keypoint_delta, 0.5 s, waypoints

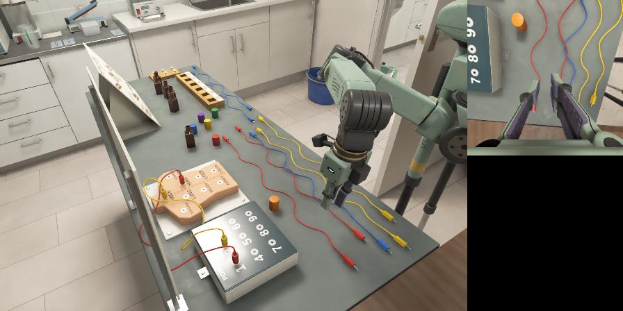R 190 511 488, -8 99 10, 83 1 56, 20. Base. Camera 611, -4 60 80, 100 7 0

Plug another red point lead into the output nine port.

R553514496517503479521502472 B500500500
